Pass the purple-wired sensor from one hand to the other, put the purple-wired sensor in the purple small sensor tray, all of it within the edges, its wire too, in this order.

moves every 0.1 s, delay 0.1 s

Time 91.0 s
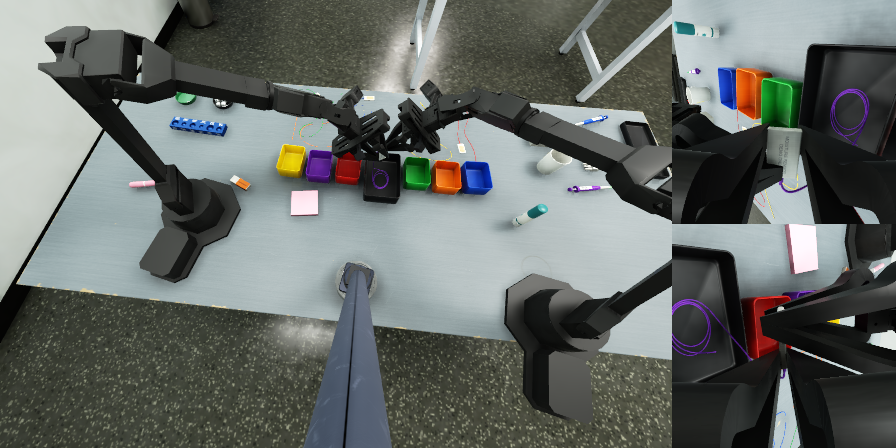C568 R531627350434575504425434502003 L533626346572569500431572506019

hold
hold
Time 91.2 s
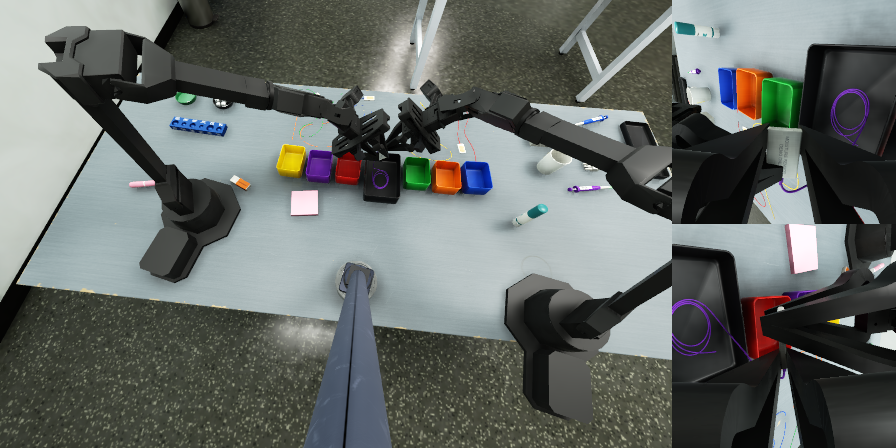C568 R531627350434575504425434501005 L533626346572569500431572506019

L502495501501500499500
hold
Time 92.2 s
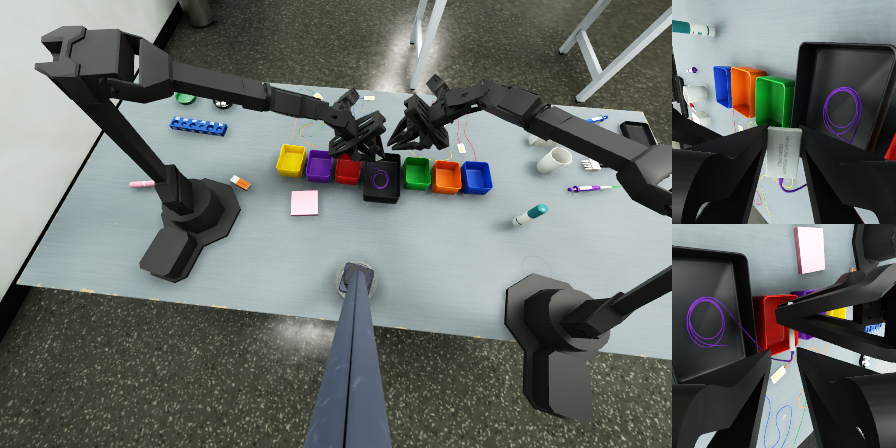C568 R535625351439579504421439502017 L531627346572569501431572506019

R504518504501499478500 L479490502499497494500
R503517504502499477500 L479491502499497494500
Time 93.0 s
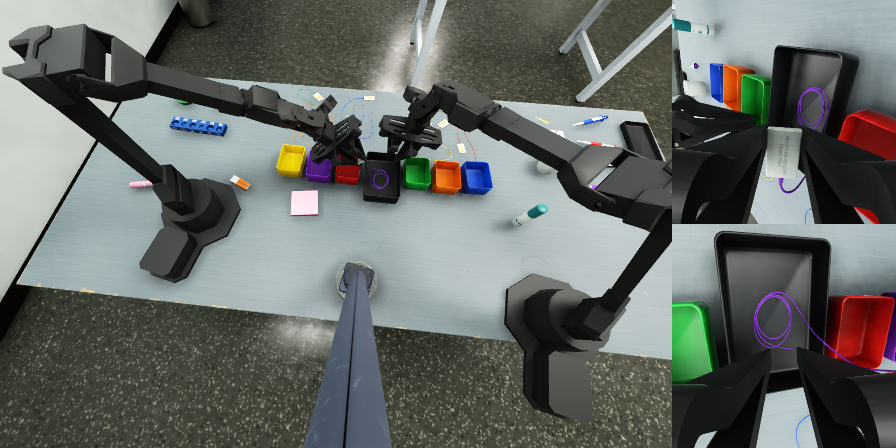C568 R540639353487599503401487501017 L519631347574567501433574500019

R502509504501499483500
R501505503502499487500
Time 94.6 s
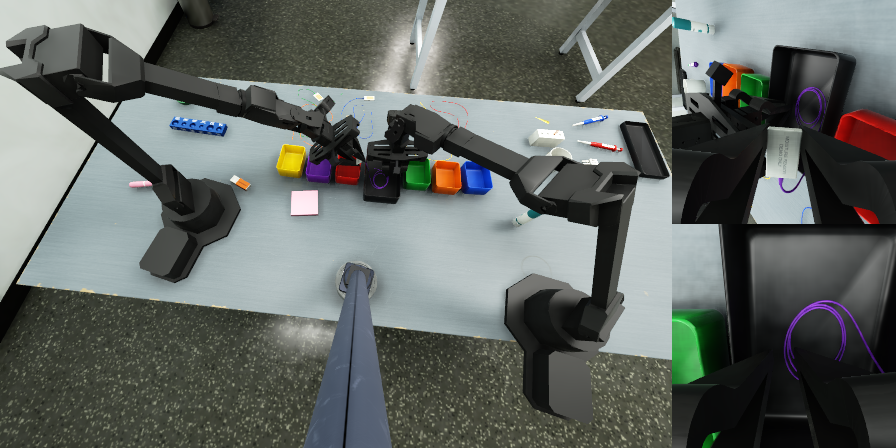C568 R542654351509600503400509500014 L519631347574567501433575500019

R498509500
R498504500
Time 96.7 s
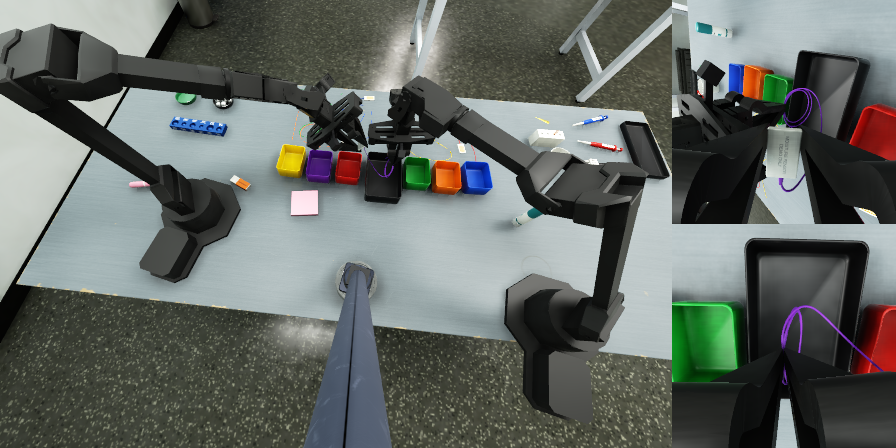C568 R541637352510599502401510500000 L519616346575567500433575499019

hold
R493470502506500506500 L495481502501500496500
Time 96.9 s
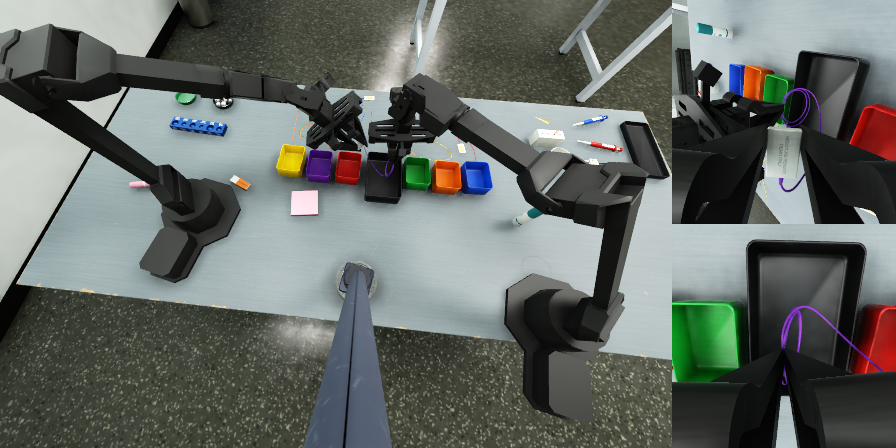C568 R541636352510599502401510500000 L519616346575567500433575499019

R487471503507500508500 L487482504501499497500
R475473504509501511500 L475482506501499498500
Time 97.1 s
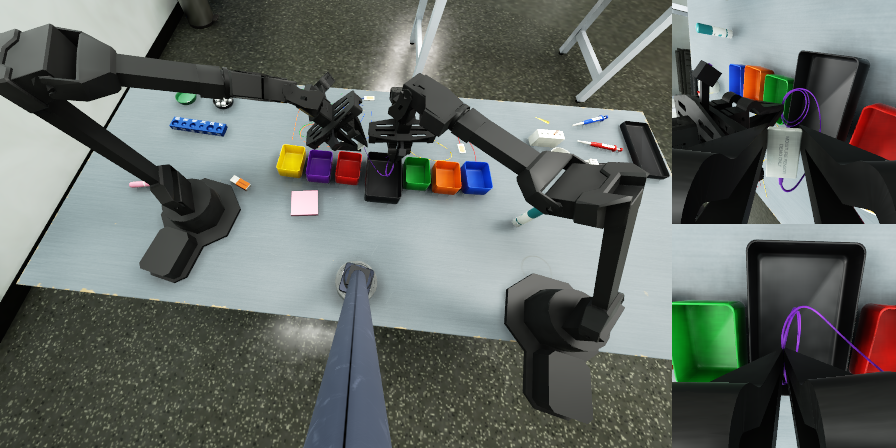C568 R541636352510599502401510500000 L519616346575567500433575499019

R463475505510501514500 L463483509501500499500
R452477505512501518500 L451482511501501500500
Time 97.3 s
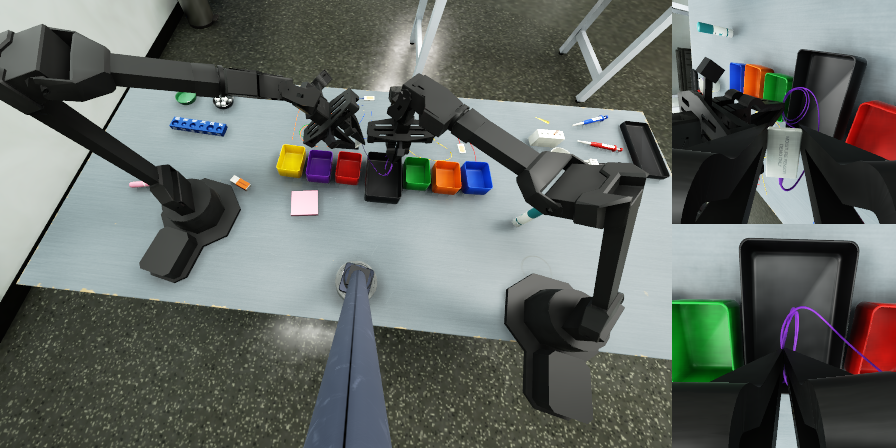C568 R538636352506600505400506501000 L515615347574567500433574499019

R444482505514501520500 L443481513501501501500
R439488505514501521500 L439482514501501502500
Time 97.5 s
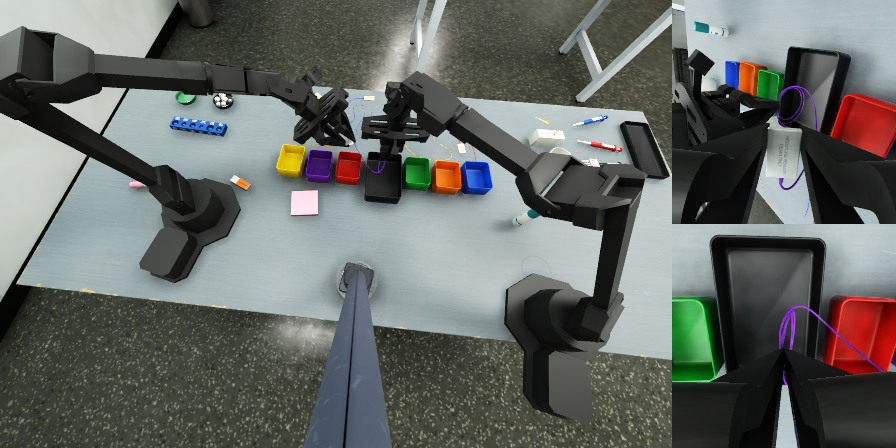C568 R533633353500600509400500502000 L510614349573568500432573500019

R436491506515501521500 L437484514501503502500
R436494506515501522500 L435487514501504502500
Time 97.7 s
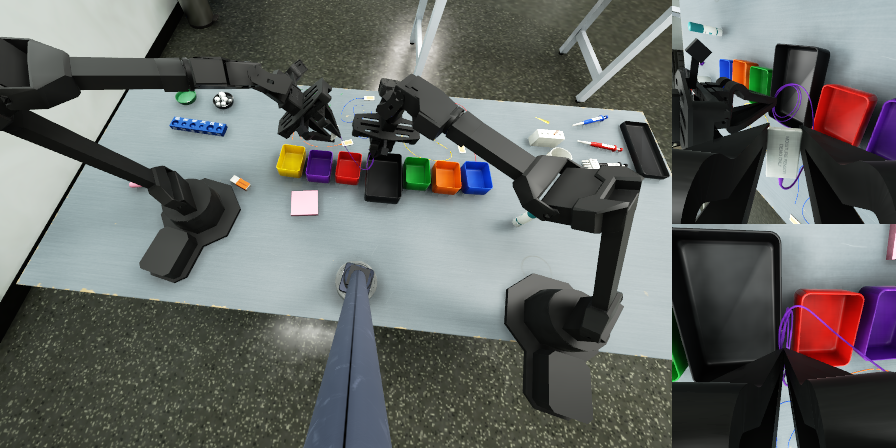C568 R522633354488598518401487502000 L498612351571570499430571501019

R437496506515501522500 L436490513501505502500
R441496505514501521500 L441492512501504501500
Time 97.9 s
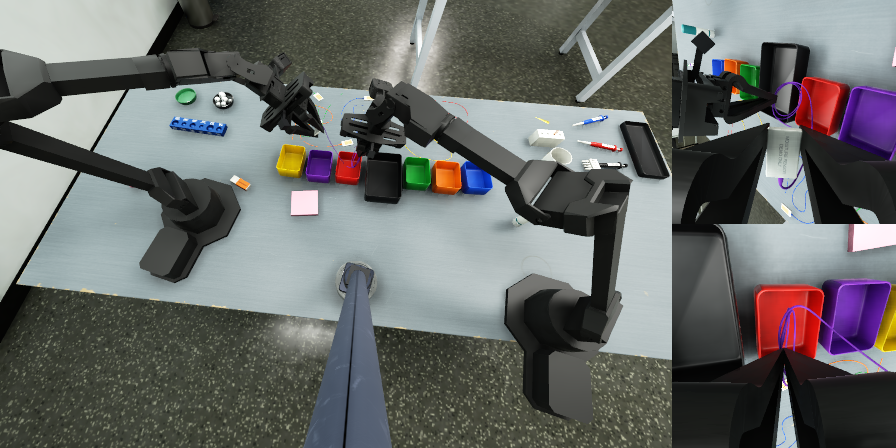C568 R515633354480595523402479502000 L491612353570571497429570502019

R448497504513501518500 L448493510501504501500
R458495503511501515500 L459493507501503500500
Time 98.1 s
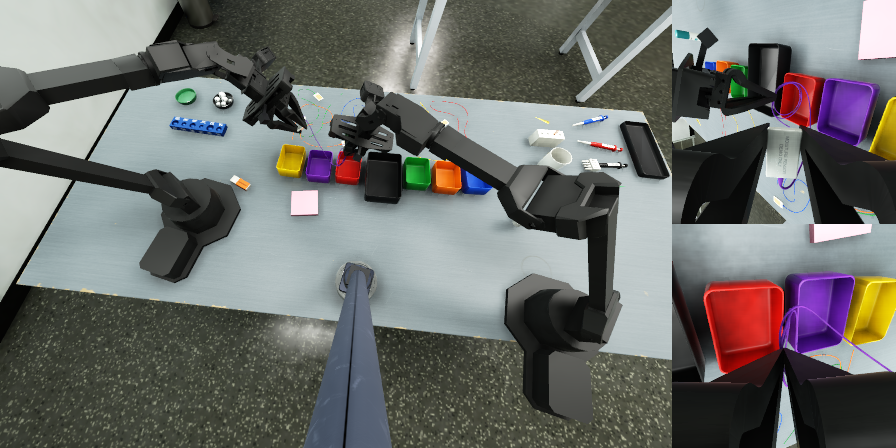C568 R506634355471591530405469501000 L482611355568573495427569505019

R468493503509501512500 L470494505501502500500
R480490503 L482494502
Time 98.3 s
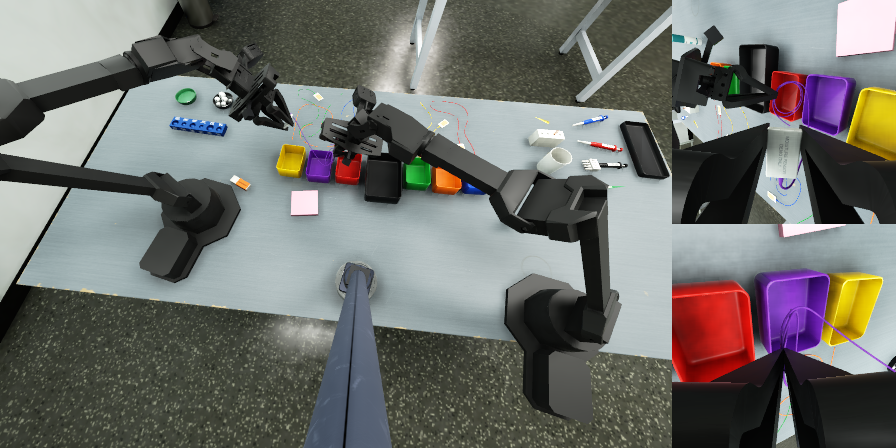C568 R499635355464587535408462500000 L474611357567574494427568507019

hold
R493488502
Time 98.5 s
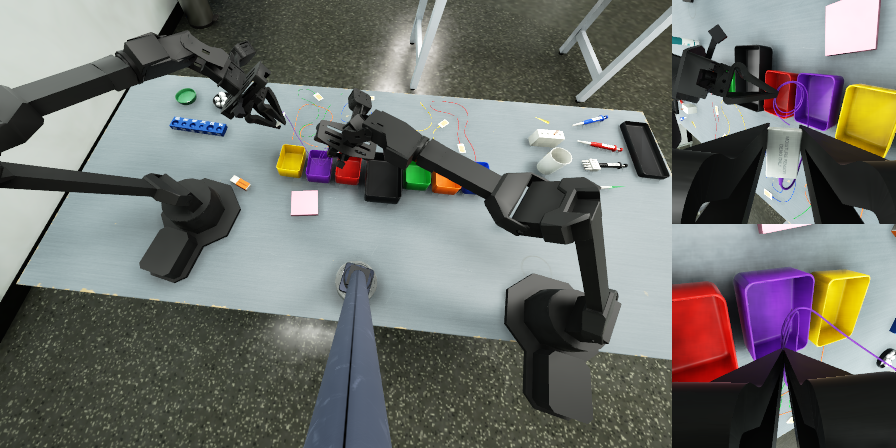C568 R496636356461584538409458499000 L470611358567574493426567507019

hold
L499495498
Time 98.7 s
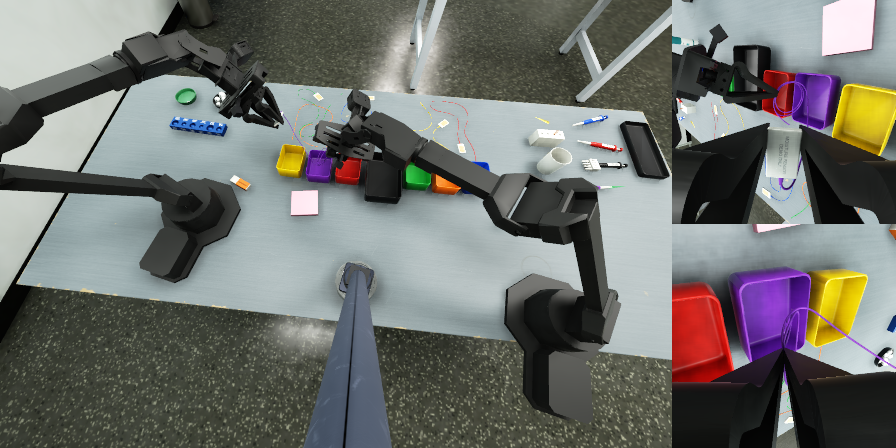C568 R495636356460584538410457499000 L470611358567574493426567507019

R494490501 L500498498501500499500
R492493502502499503500 L502502497500500500500
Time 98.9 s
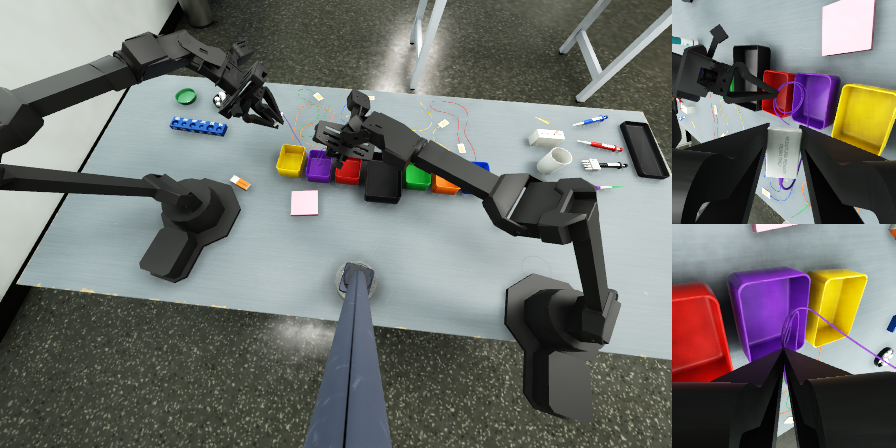C568 R495636356460583538410457499000 L470611358567574493426567507019

R488500501 L504508497500500501500
R485506501503499504500 L505515497500500502500
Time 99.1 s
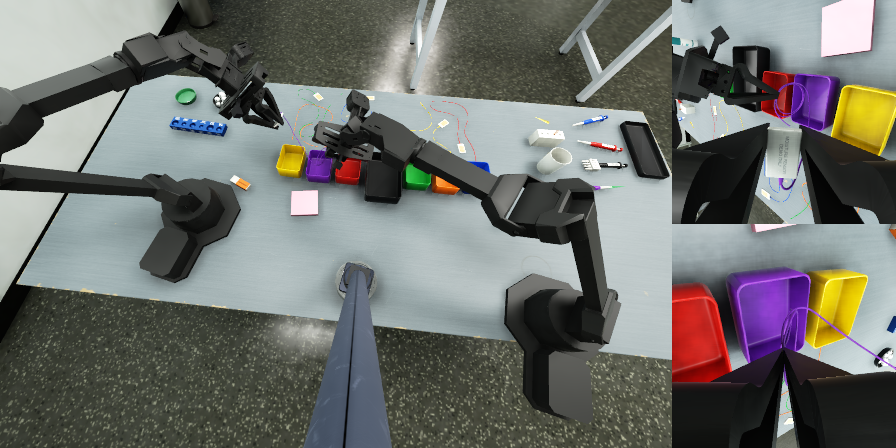C568 R495637356460583538410457499000 L470612357566574493426567507019

R483511500503498504500 L506520496500500503500
R484511500 L506521496500499503500
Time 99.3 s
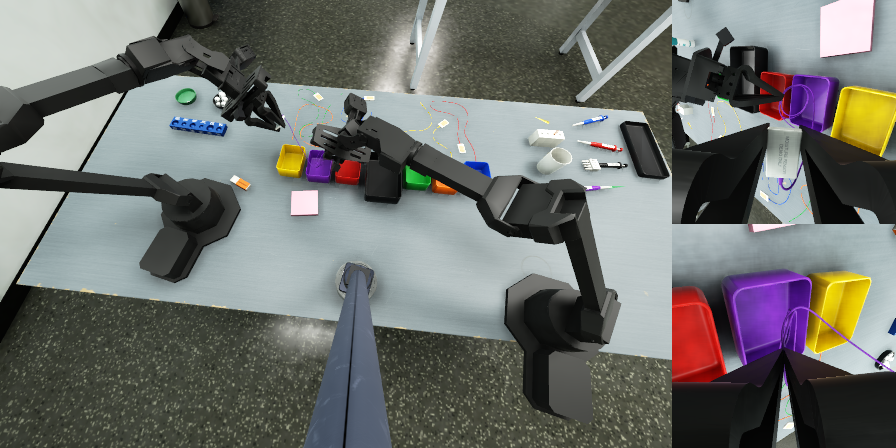C568 R493640356459583538410457499000 L471614357566575493425566507019

R489504502504499504500 L506521495501499503500
R495495503504499505500 L506519496
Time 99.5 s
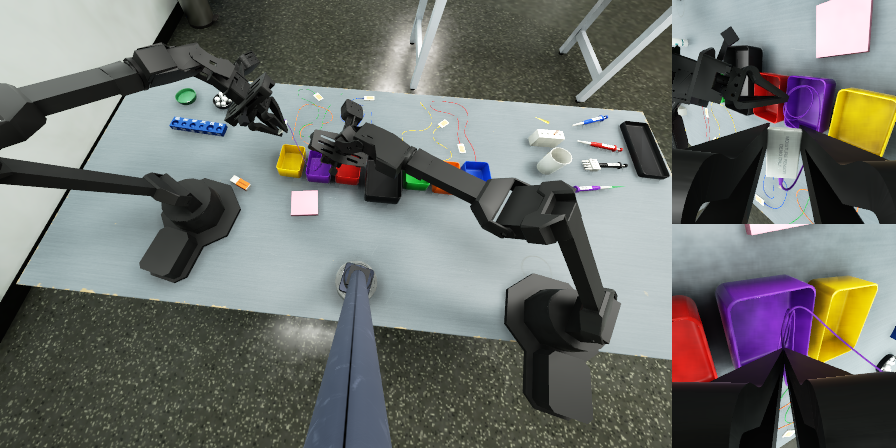C568 R491644356459583538410456498000 L472617356564576494424565507019

R498486504504499505500 L505516496501500502500
R500481503504500505500 L504512497
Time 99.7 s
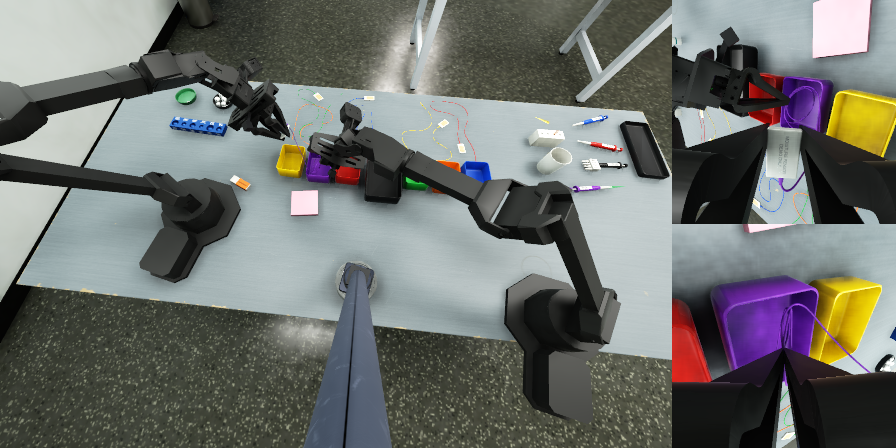C568 R491646356457582539411455497000 L473620356563577494423564507019

R500473504
hold
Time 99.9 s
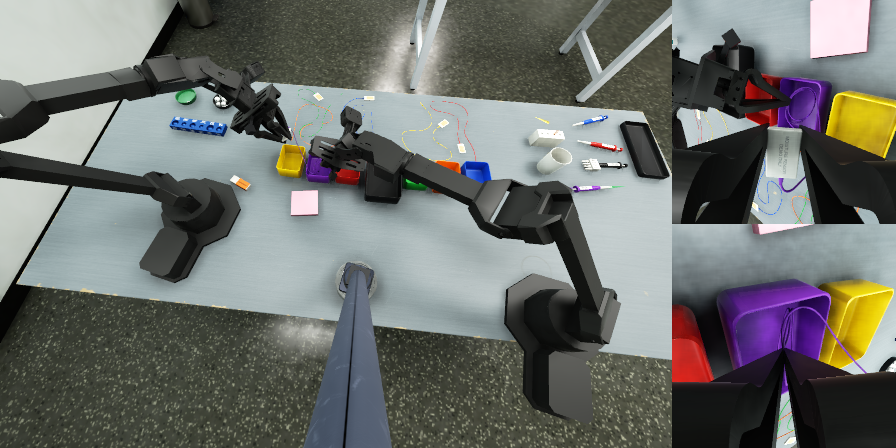C568 R491648356458582539411455496000 L473621355563578495423563507019

hold
hold
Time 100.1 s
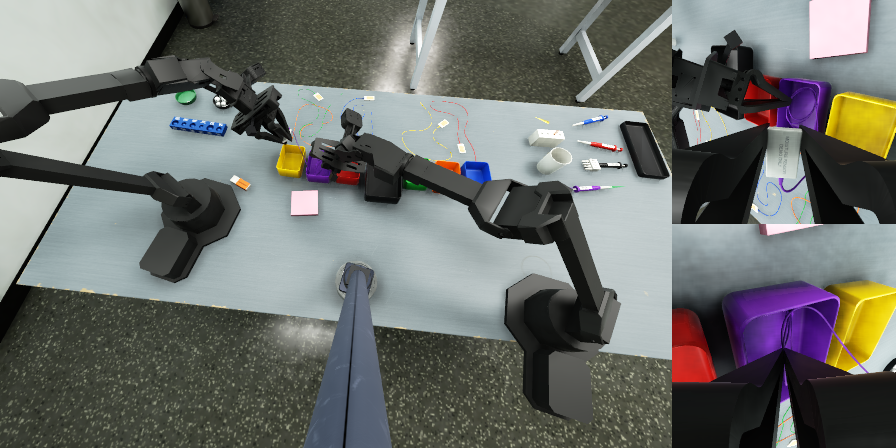C568 R491649356458582539411456497000 L473622355563578495423563507019

hold
hold
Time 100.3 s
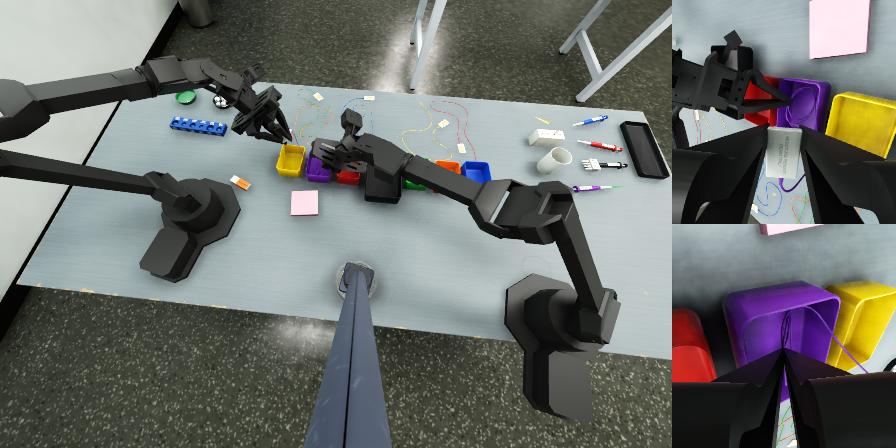C568 R491649356458582539411456496000 L473622355563578495423563507019

hold
hold
hold
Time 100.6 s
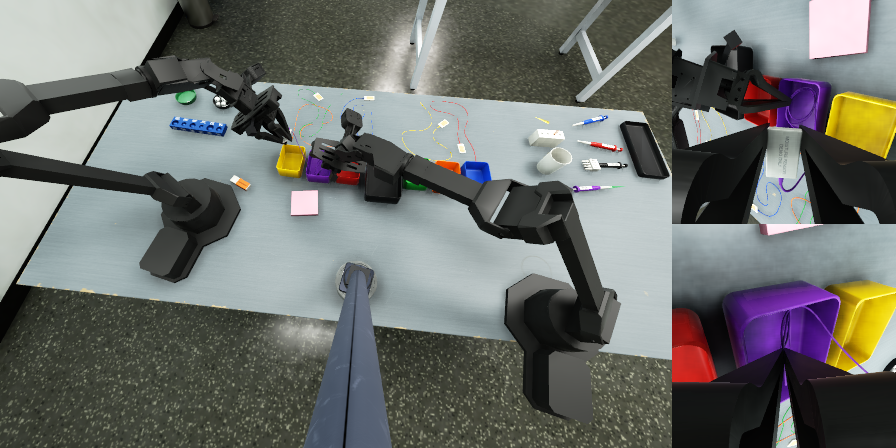C568 R491649356458582539411456496000 L473622355563578495423563507019

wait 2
R497462504504500506512
L501501500500499500500
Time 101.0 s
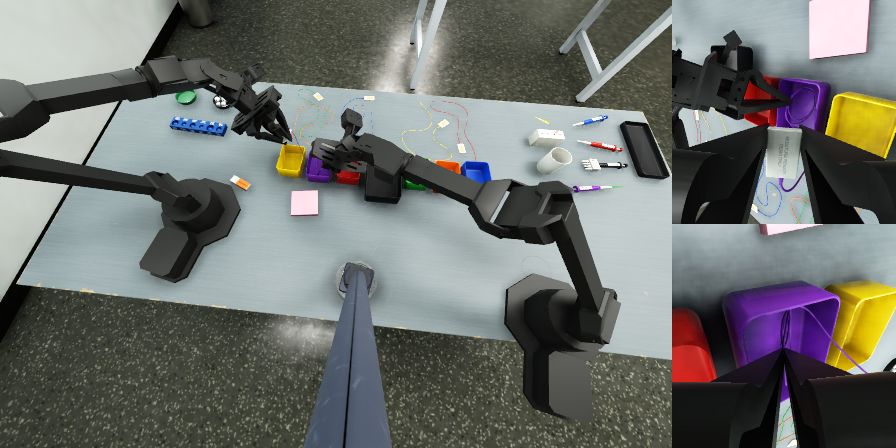C568 R491649356458582539411456496000 L473622355563578495423563507019

hold
hold
